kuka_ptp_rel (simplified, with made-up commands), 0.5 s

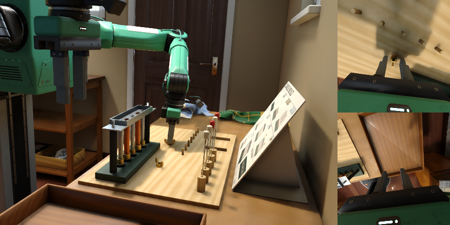R joints 114 80 -101 109 -82 100 -147, 485 -476 294, 0 0 -100, -6 -100 0, 34. L joints 88 36 -113 110 -95 68 -93, 493 139 37, -8 -2 -100, 23 -97 0, 32. Torso joints 644. Base. Camera 778 -922 387, -26 94 -22, 96 28 4

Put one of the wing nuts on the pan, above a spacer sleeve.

L: PTP_REL {A1 -0.75, A2 -0.26, A3 -0.28, A4 -0.61, A5 -0.55, A6 -0.41, A7 -0.12}
